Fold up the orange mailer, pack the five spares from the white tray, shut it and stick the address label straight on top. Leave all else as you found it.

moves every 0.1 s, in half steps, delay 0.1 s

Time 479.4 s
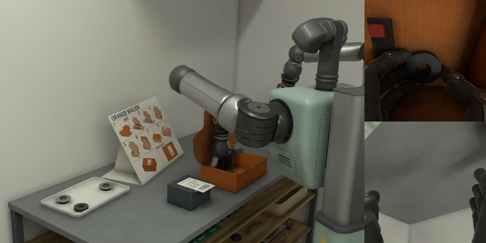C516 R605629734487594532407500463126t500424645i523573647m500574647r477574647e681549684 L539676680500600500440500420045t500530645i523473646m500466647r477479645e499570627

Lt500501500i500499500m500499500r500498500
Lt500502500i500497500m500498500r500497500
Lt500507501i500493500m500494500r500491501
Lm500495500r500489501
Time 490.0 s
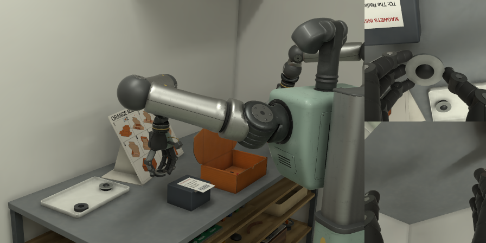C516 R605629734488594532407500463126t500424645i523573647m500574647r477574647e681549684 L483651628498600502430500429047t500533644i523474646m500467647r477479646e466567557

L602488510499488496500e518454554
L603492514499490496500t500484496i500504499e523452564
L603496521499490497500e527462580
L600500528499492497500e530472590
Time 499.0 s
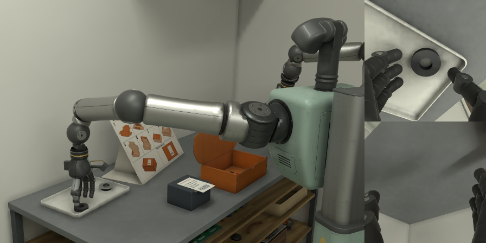C516 R605629734488594532407500463126t500424645i523573647m500574647r477574647e681549684 L413672610500600500488500401064t500542645i523460646m500460647r477460647e464579560

L503520497
hold
Lt500496500i500504500m500504500r500504500
Lt500493500i500507500m500507500r500507500
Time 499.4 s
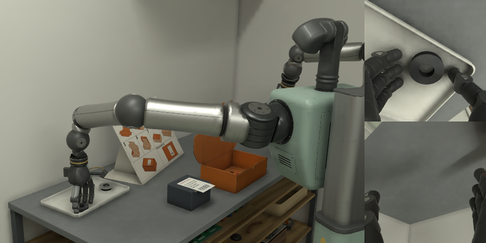C516 R605629734487594532407500463126t500424645i523573647m500574647r477574647e681549684 L413677610500600501488501401063t500542645i523460646m500460646r477461646e463582560

Lt500490500i500510500m500510500r500510500
Lt500489500i500512500m500512500r500512500
L502506492t500499500i500507500m500508500r500507500
Lt500491499m500504500
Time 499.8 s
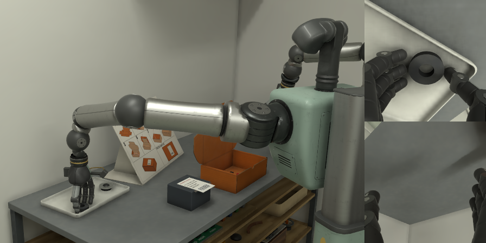C516 R605629734488594532407500463126t500424645i523573647m500574647r477574647e681550684 L413677610500600501488501401049t500534645i523468646m500468646r477469646e463582560

Lt500483496i500504499m500507499r500504499
Lt500477493i500507498m500510498r500507498
Li500507498m500512497r500507498
Lt500480494i500509499m500516498r500508499
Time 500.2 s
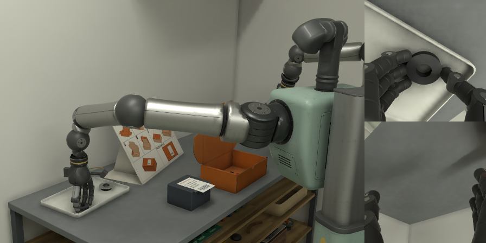C516 R605629734488594532407500463126t500424645i523573647m500574647r477574647e681550684 L413677610500600501488501401044t500529644i523473646m500467646r477475645e463582560

Li500510498m500518497r500506499
Lm500519497
Lr500503499
L501492496
L501468496
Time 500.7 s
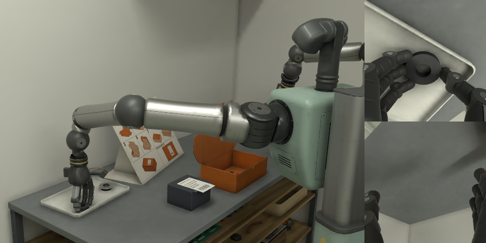C516 R605629734488594532407500463126t500424645i523573647m500574647r477574647e681550684 L413677610500600501488501401043t500528644i523474646m500467646r477479645e463582560

L508438501
L520412504
L546414508500506500500
L575444514500512500500e504478468
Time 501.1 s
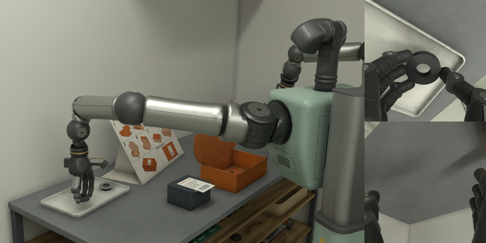C516 R605629734488594532407500463126t500424645i523573647m500574647r477574647e681550684 L414665610500600501488500401043t500528644i523474646m500467646r477479645e464578557

L594470520498514499500e506480468
L605482521499514497500e506480475
L607486520501514498500e504488480
L606486522501516498500e504488489
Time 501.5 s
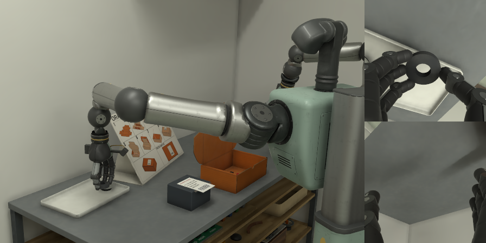C516 R605629734488594532407500463126t500424645i523573647m500574647r477574647e681550684 L433657614500600500478500402043t500528644i523474646m500467646r477479645e465574549

L608488522501516498500e503488499
L608488522501516498500e502486507
L606486522501516498500e501484515
L606486522501516498500e501480521
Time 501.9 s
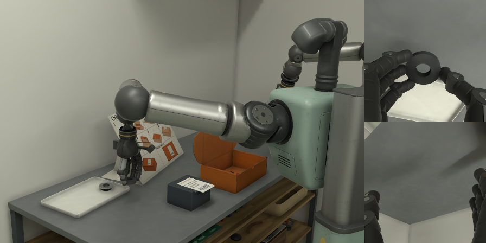C516 R605629734488594532407500463126t500424645i523573647m500574647r477574647e681549684 L456654618499600500466500406043t500528644i523474646m500467646r477479645e466572547

L609488520501516498500
L607486520501514498500
L605486521499514497500
L606488524499516497500e509462557
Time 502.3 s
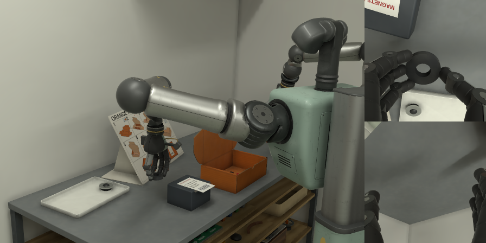C516 R605629734488594532407500463126t500424645i523573647m500574647r477574647e681549684 L479652623499600501456500410043t500528644i523474646m500467646r477479645e466567552

L606488524501516498500e513460563
L605488526500514500500e517462573
L603492531501512498500e522464583
L599498545501512498500e529466593
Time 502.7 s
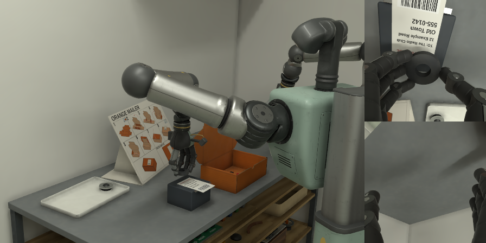C516 R605629734488594532407500463126t500424645i523573647m500574647r477574647e681549684 L502650628499600500446499416043t500528644i523474646m500467646r477479645e469559566

L591502557501508498500e536472602
L582508566501504498500e542482604
L575510575
L569514579
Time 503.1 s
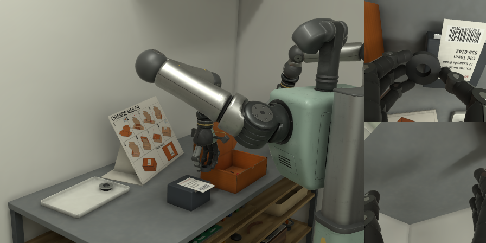C516 R605629734488594532407500463126t500424645i523573647m500574647r477574647e681550684 L522651640500600499440499420043t500528644i523474646m500467646r477479645e477552587

L560514582
L553512589e558508588
L548512591e562506581
L544512592
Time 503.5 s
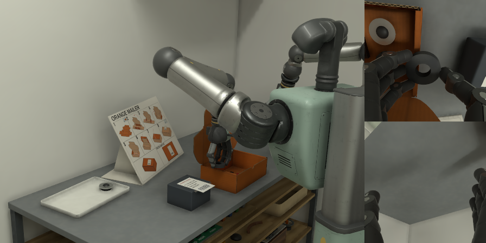C516 R605629734488594532407500463126t500424645i523573647m500574647r477574647e681549684 L536654658500600499440499420043t500528644i523474646m500467646r477479645e489553609

L541512593
L541512595504500501500
L539510593
L536510589
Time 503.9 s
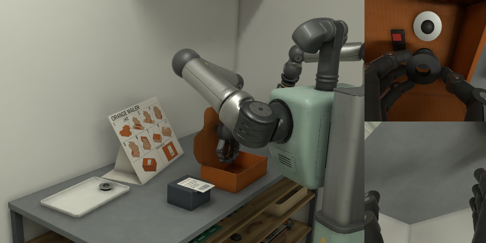C516 R605629735488594532407500463126t500424645i523573647m500574647r477574647e681549684 L546657680500600499440499420043t500528644i523474646m500467646r477479645e504557625

L532508577t500482495m500519496r500504499e575520547
L524506556e561514532
L514502534
L505498512
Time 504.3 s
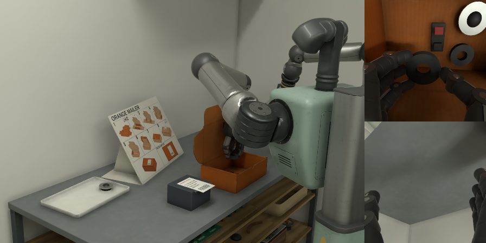C516 R606629735487594532407500463126t500424645i523573647m500574647r477574647e681549684 L553659697500600500440500420043t500528644i523474646m500467646r477479645e519561635

hold
hold
hold
hold
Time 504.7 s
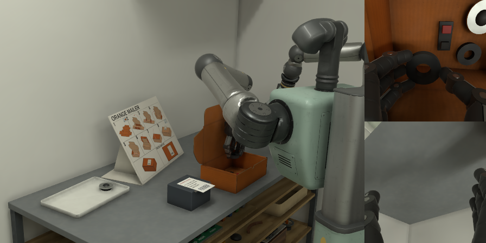C516 R605629734487594532407500463126t500424645i523573647m500574647r477574647e681549684 L554659699500600500440500420043t500528644i523474646m500467646r477479645e521561636

L499498497
L496500494
hold
L497498495
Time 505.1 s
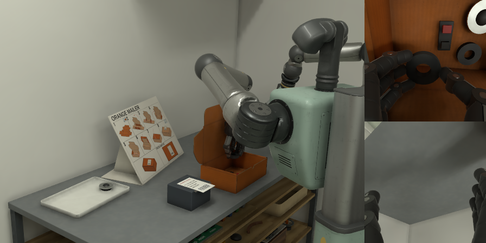C516 R606629735487594532407500463126t500424645i523573647m500574647r477574647e681549684 L554660699500600500440500420043t500528644i523474646m500467646r477479645e521561636

hold
hold
L499518497
L499538496
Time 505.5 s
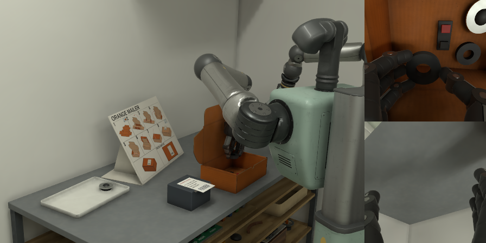C516 R606629735487594532407500463126t500424645i523573647m500574647r477574647e681549684 L553660699500600500440500420043t500528644i523474646m500467646r477479645e520561635

L499550496
L499552497
L497548497
L497538497t500487497i500506499m500514498r500502500
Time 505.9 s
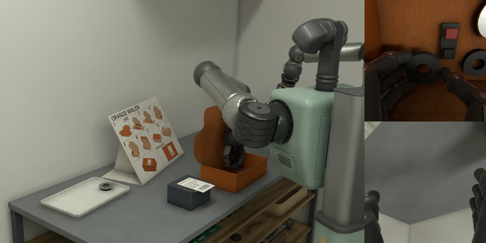C516 R605629735487594532407500463126t500424645i523573647m500574647r477574647e681549684 L553672699500600500440500420043t500528644i523474646m500467646r477479645e520568637

L499520497t500496499i500502500m500505500r500501500
L501506496t500501500i500499500m500499500r500499500
L501502496
Li500499500m500499500r500499500
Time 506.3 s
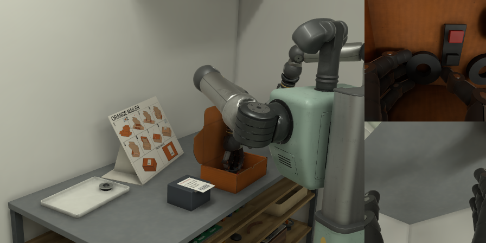C516 R605629734487594532407500463126t500424645i523573647m500574647r477574647e681549684 L553676699500600500440500420047t500530645i523473646m500466647r477478645e520572638

L499500497t500501500r500499500
Lt500503500i500497500m500497500r500497500
Lt500507500i500492500m500494500r500489501
Lr500488501
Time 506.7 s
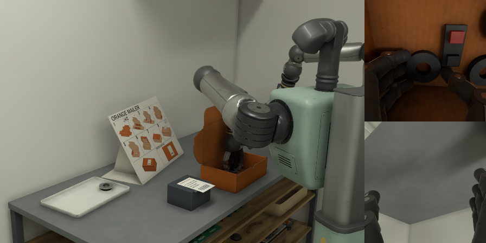C516 R605629735487594532407500463126t500424645i523573647m500574647r477574647e681549684 L553676699500600500440500420050t500532645i523471646m500464647r477476645e520572638

Lm500498500
L499494497
L499474497m500502499r500498500
L499450496m500503499e502466492
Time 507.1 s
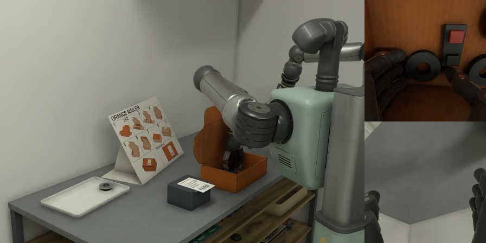C516 R605629735487594532407500463126t500424645i523573647m500574647r477574647e681549684 L553675699500600500440500420059t500537645i523465646m500460647r477465646e520572638

L498424493m500503500
L494410486t500502500i500498500m500500501r500497500
L481428456t500506500i500494500m500496500r500494500
L468454424t500507500i500493500m500494500r500493500
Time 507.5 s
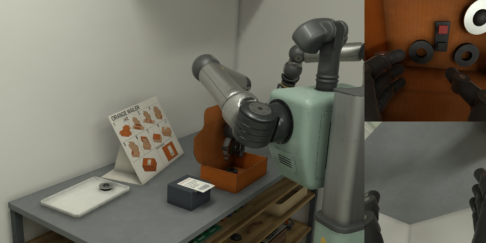C516 R606629735487594532407500463126t500424645i523573647m500574647r477574647e681549684 L553659696500600501440501420058t500538645i523464646m500462647r477464646e519562635

L461476407
L460486403e430478444
L460492403498500499500m500499500e435482441
L460492401e434488437
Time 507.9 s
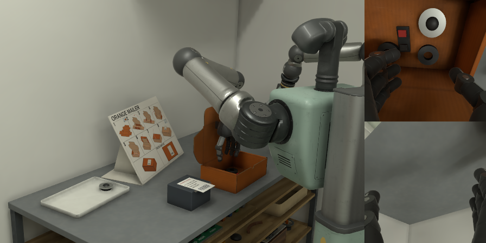C516 R605629734487594532407500463126t500424645i523573647m500574647r477574647e681549684 L544654676500600501440501420069t500544645i523458646m500457647r477458646e503555623

L458490402e437492434
L455490406e441494430
L450490408498500499500e442496425
L445488409e445500417
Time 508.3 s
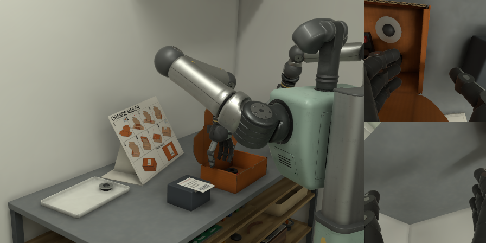C516 R605629734487594532407500463126t500424645i523573647m500574647r477574647e681549684 L534652656500600501440501420069t500544645i523458646m500457647r477458646e488552607

L440488413e449506412
L433488420498502499500e453508405
L422490431498510499500e458512402
L415496445498518499500
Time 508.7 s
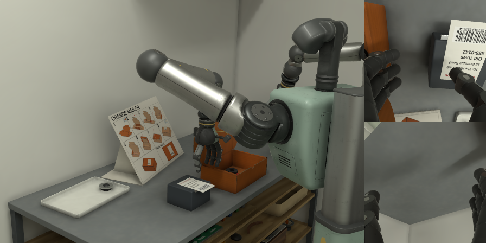C516 R605629734487594532407500463126t500424645i523573647m500574647r477574647e681550684 L519650638500600501439501421069t500544645i523458646m500457647r477458646e476553586

L412500467497526501500
L416504488499534502500
L423508505499536502500
L429508511499536502500e497506491
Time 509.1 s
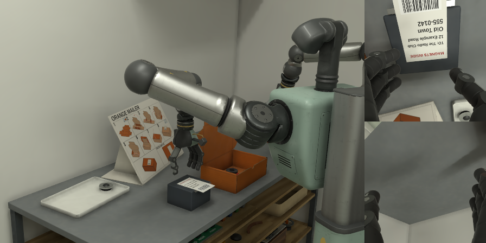C516 R605629734488594532407500463126t500424645i523573647m500574647r477574647e681550684 L500650632501600501423501436069t500544645i523458646m500457647r477458646e469558569

L431508513499536502500
L431508513499536502500
L431510511500536500500
L431510513502538501500
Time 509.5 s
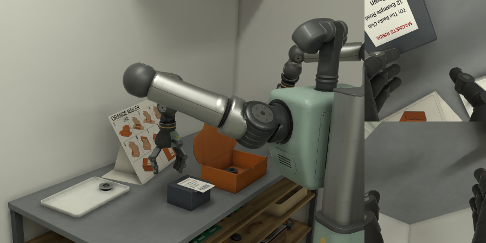C516 R605629734488594532407500463126t500424645i523573647m500574647r477574647e681549684 L485653636501600500409500459069t500544645i523458646m500457647r477458646e468560567

L431510513501538503500
L432508514499536502500e503496518
L432508514499536502500e505494523
L432508514500536500500
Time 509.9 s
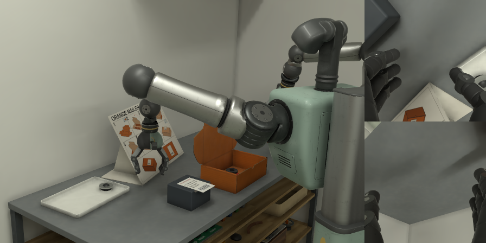C516 R605629734488594532407500463126t500424645i523573647m500574647r477574647e681549684 L469655639501600500401501486069t500544645i523458646m500457647r477458646e468561568

L432508514502536501500e499514523
L433508512502536501500e498516525
L431508511499536502500e502510532
L432506514499536502500e503512537
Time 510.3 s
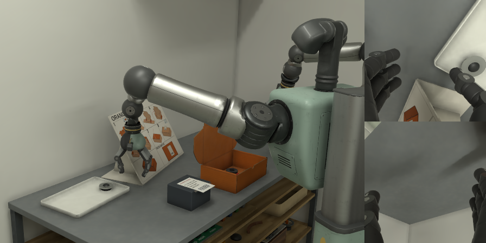C516 R605629734488594532407500463126t500424645i523573647m500574647r477574647e681550684 L453657643501600500401501514069t500544645i523458646m500457647r477458646e468563572

L434508515502536501500e502518539
L432508514502538501500e505520544
L433506512499538502500e508522547
L435506513499536502500
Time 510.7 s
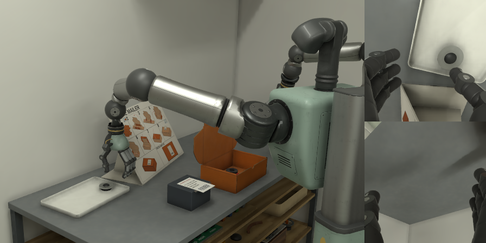C516 R605629734488594532407500463126t500424645i523573647m500574647r477574647e681549684 L438660646501600500409501541069t500544645i523458646m500457647r477458646e469566580

L442506511499530502500
L455504509501524503500
L477502505502514501500
hold
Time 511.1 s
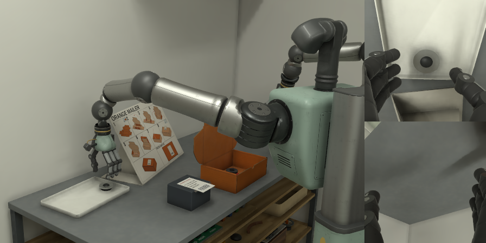C516 R605629734488594532407500463126t500424645i523573647m500574647r477574647e681549684 L426661649501600500420500559069t500544645i523458646m500457647r477458646e472570591

hold
hold
hold
hold
L504496499
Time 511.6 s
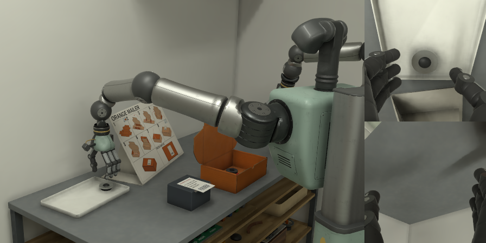C516 R605629734488594532407500463126t500424645i523573647m500574647r477574647e681549684 L426661649501600500420500560069t500544645i523458646m500457647r477458646e472570592

hold
hold
hold
L507518504
L511540512e500538519
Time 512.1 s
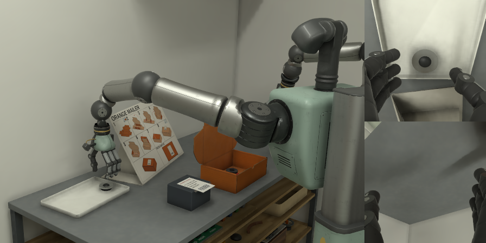C516 R605629734488594532407500463126t500424645i523573647m500574647r477574647e681549684 L426661649501600500420500560069t500544645i523458646m500457647r477458646e472570591

L511552512e500548521
L508554507e501542517
L507550504e500536513
L504538499e501534511
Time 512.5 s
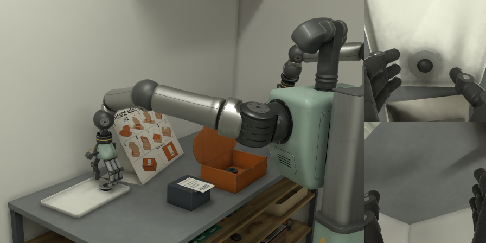C516 R605629734488594532407500463126t500424645i523573647m500574647r477574647e681549684 L428672652501600500420501560069t500544645i523458646m500457647r477458646e471578594

L503518497e501520509
hold
L503504499499500502500
Lt500498500i500502500m500502500r500502500
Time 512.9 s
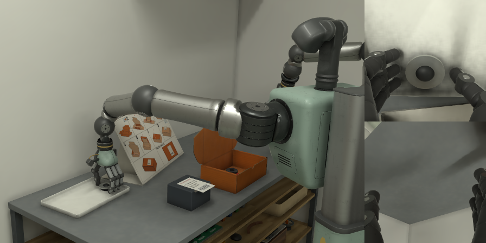C516 R605629734488594532407500463126t500424645i523573647m500574647r477574647e681549684 L428677652501600500420500560069t500544645i523458646m500457646r477458646e471582595

Lt500494500i500506500m500506500r500505500
Lt500491500i500509500m500509500r500509500
Lt500488500i500511500m500512500r500512500
Lt500488500i500511500m500512500r500512500
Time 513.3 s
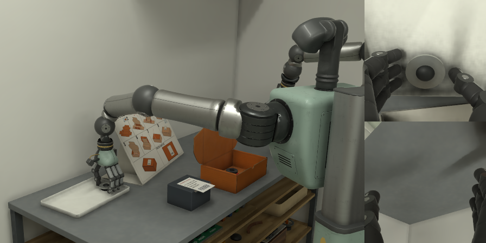C516 R605629734488594532407500463126t500424645i523573647m500574647r477574647e681549684 L428677652500600500420500560063t500541645i523462646m500461646r477461646e471582595

L501504496t500496499i500501500m500501500r500501500
Lt500489498i500504500m500504500r500503500
Lt500482495i500507498m500508498r500505499
Lt500480495i500509498m500511498r500508499
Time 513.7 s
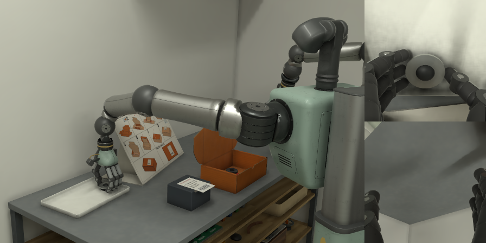C516 R605629734488594532407500463126t500424645i523573647m500574647r477574647e681549684 L428677652500600500420500560050t500534644i523470646m500467646r477469646e471582595

Lt500481495i500510498m500515498r500511498
Li500508499m500518497r500510499
Li500507499m500515498r500506499
Lt500491499i500503500m500511500r500501501
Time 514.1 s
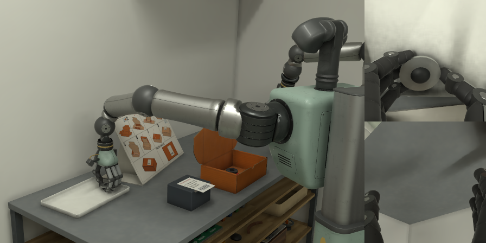C516 R605629734488594532407500463126t500424645i523573647m500574647r477574647e681549684 L428677652501600500420500560041t500527643i523476645m500467645r477477645e471582595

L501498496t500492499i500502500m500510500r500499501
L501478496t500492499
L501452496t500492498i500502500
L511424497502496501500t500497499i500499500m500508499r500498500
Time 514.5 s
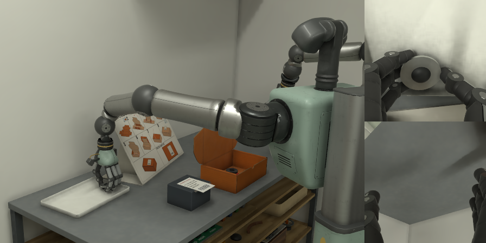C516 R605629734488594532407500463126t500424645i523573647m500574647r477574647e681549684 L428676652500600500420500560042t500528644i523476646m500467647r477476646e471581595

L525410493500488500500
L544430487500478500500
L562460482500470500500t500495499i500501500m500511498r500501500
L567478480500464500500t500493499m500512498e490484459
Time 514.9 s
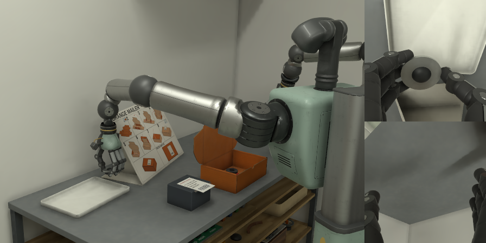C516 R605629734488594532407500463126t500424645i523573647m500574647r477574647e681549684 L433660651500600501415500552043t500529644i523475646m500468647r477474646e470572587

L571486483500462500500i500502500r500502500e495482465
L573490482500464500500t500491498r500502499e495488469
L573490482501464498500t500492499m500509499e495494471
L571488481501462498500m500508499r500501500e499488479
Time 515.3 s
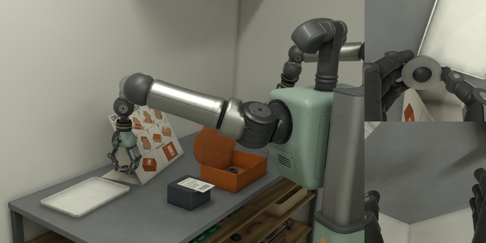C516 R605629734488594532407500463126t500424645i523573647m500574647r477574647e681549684 L448656647499600500404499527042t500529645i523476646m500469647r477476646e467569577

L569488482498464499500t500493499e501486484
L571490481499464497500t500494499m500508499r500500501e499494485
L571490481501462498500t500495499i500500499m500507499e499492483
L569490480500462500500t500496499i500499500r500499500e503484490
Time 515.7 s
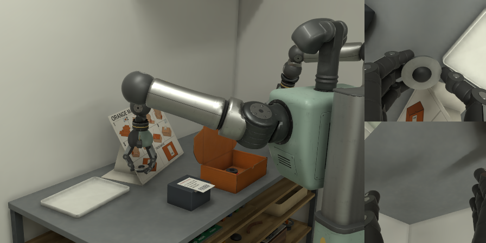C516 R605629734488594532407500463126t500424645i523573647m500574647r477574647e681549684 L464654643500600500400500499043t500529645i523476646m500468647r477476646e467567571

L571490481500464500500t500497499m500506499e504488495
L571488483501464498500
L569490482501464498500m500507499e504488501
L571490483501464498500t500496499i500501500m500509499e507478504
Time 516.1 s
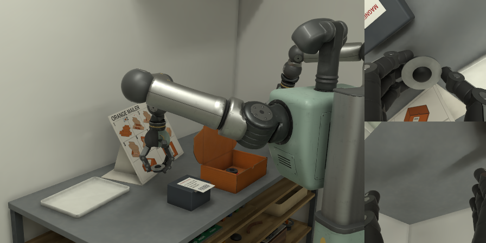C516 R605629734488594532407500463126t500424645i523573647m500574647r477574647e681550684 L479653639500600500404500471043t500530645i523475646m500468647r477475646e467565568

L571488481500464500500t500495499i500502500r500501500e506482506
L569488480498462499500e505490510
L571490481499462497500e504492514
L576490485501464498500m500507499e506490521
